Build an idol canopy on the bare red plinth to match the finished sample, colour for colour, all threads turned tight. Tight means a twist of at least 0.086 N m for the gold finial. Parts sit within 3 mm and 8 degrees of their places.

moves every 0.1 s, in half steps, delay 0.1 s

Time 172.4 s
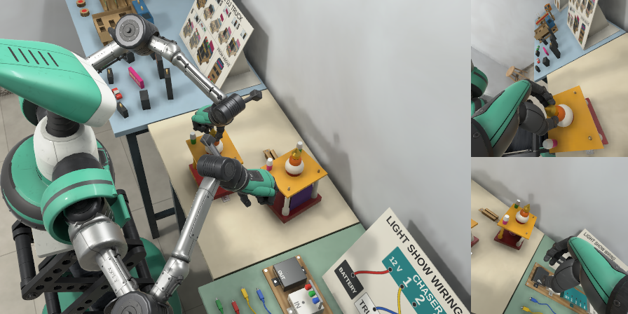C550 R512747422499600499592501539025t514527625i524567625m506567625r490541566l479539559e455729341 L483763491500600499558500419020t515472624i524436625m506436625r490460566l479461559e435697521

L500502500500594500500t501489497i499503499m500503499r500500498l500500498
L497502501500606500500t502482495i499506498m500505498r500500497e462466540
L497500501500608500500t501482495i499508498m500507498l500500497
L499500502500608500500i499509497m500508497r500500497
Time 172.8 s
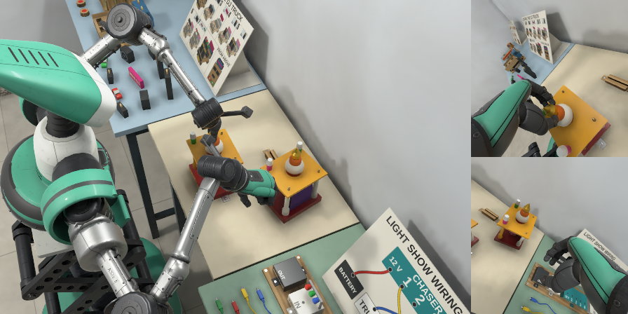C550 R512747422499600499592501539025t514527625i524567625m506567625r490541566l479539559e455729341 L483764491499600499499499400018t516470624i523436625m506436625r490460565l479461558e429691526

L500500500500608500500i499510497m500509497r500500497l501499498
L500500500500608500500l501499498
L500500500498608499500r500500497l501499498
L499500502498608499500e440534591
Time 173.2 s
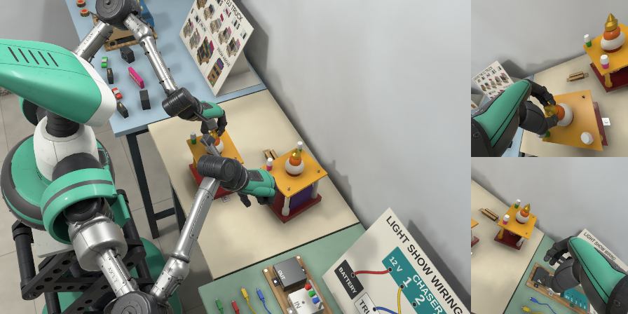C550 R512747422499600499592501539025t514527625i524567625m506567625r490541566l479539559e455729341 L483764491499600500426499433017t516469624i524437625m506437625r490460561l479460555e419690542

L499502502500608500500r500500497l500500498
L499502502500602500500
L499500502497596501500r500499498l500500498e461552556
L501500503497592501500
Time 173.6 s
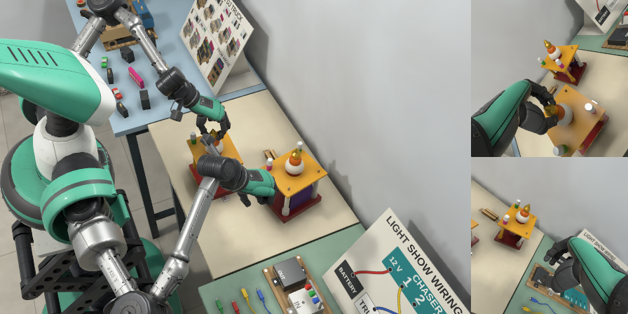C550 R512747422499600499592501539025t514527625i524567625m506567625r490541566l479539559e455729341 L483764491499600501400499507017t516469624i524437625m506437625r490460558l479459553e407700560

L503502503497588501500
L502502501497576501500t500483494r499499499l500499499e508570524
L502500501497544501500
hold
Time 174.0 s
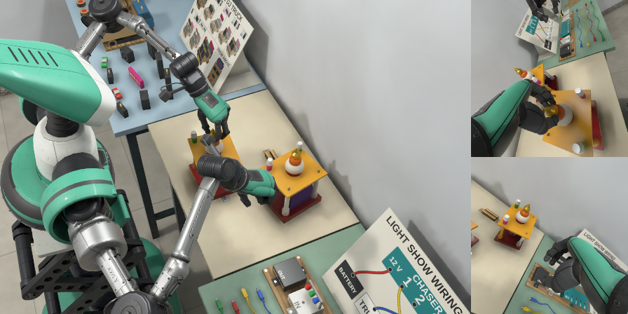C550 R512747422499600499592501539025t514527625i524567625m506567625r490541566l479539559e455729341 L483763491500600500425500566017t517470624i524437625m506437625r490459557l479459552e406712567

L500502500m500507497r500499499
hold
hold
L500502500499528502500
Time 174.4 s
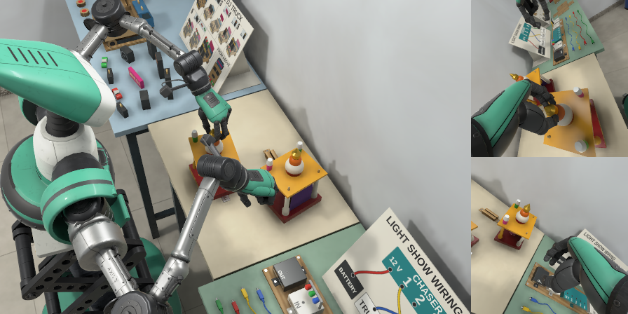C550 R512747422499600499592501539025t514527625i524567625m506567625r490541566l479539559e455729341 L483763491500600500429500571017t517470624i524437625m506437625r490458556l478458551e406714567

L500504500499550502500
L500504500498536499500
L500502500500514500500t497483495r500499499
hold
